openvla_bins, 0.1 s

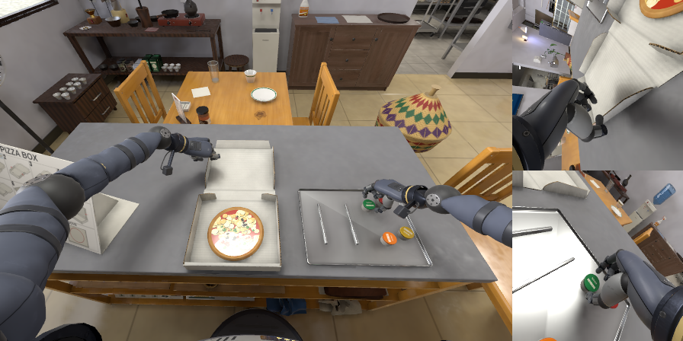R 406 112 732, -4 58 81, -41 -75 52, 28, tips 15 16 124, 15 75 125, 6 44 74, -10 40 66, -21 39 59. L -195 -44 834, 0 25 97, -100 6 -1, 14, tips 17 -26 106, 17 -67 107, 6 -43 74, -10 -41 66, -21 -39 60. Base. Camera 680, 0 -64 -77

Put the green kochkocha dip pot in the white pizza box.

129 129 129 128 128 128 63 128 130 128 128 127 128 128 128 128 128 128 128 128 128 128 128 128 128 128 128 128 38 128 128 128 128 128 128 128 128 128 128 128 128 128 128 128 128 128 128
